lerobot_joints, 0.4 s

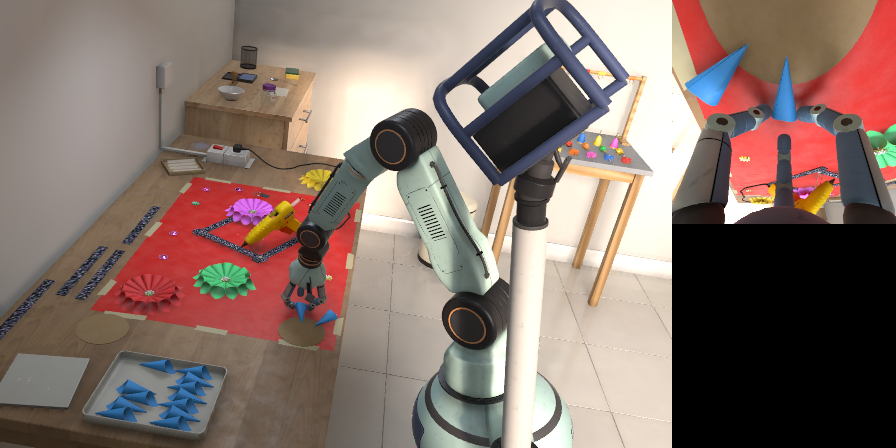R joints 30 21 122 -17 17 3, 345 -268 775, 8 -25 -96, 95 -27 15, 36, tips 0 -25 148, 20 13 146, -25 15 147. Torso joints 158. Base. Camera 218 1137 1722, 4 -89 -45, -99 -11 13
{"j1.pos": 30.1, "j2.pos": 20.9, "j3.pos": 121.8, "j4.pos": -16.7, "j5.pos": 17.2, "j6.pos": 3.0, "grip.pos": 25, "thumb_x.pos": 0.0, "thumb_y.pos": -25.0, "thumb_z.pos": 148.1, "index_x.pos": 20.4, "index_y.pos": 13.2, "index_z.pos": 145.7, "middle_x.pos": -24.8, "middle_y.pos": 14.7, "middle_z.pos": 146.8, "t1.pos": 157.7, "forward.pos": 0.0, "left.pos": 0.0, "turn_left.pos": 0.0}

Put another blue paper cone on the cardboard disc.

{"j1.pos": 29.2, "j2.pos": 16.4, "j3.pos": 120.9, "j4.pos": -13.7, "j5.pos": 22.7, "j6.pos": -0.8, "grip.pos": 27, "thumb_x.pos": 0.0, "thumb_y.pos": -28.0, "thumb_z.pos": 147.7, "index_x.pos": 22.6, "index_y.pos": 13.3, "index_z.pos": 146.2, "middle_x.pos": -23.2, "middle_y.pos": 14.1, "middle_z.pos": 146.8, "t1.pos": 157.7, "forward.pos": 0.0, "left.pos": 0.0, "turn_left.pos": 0.0}
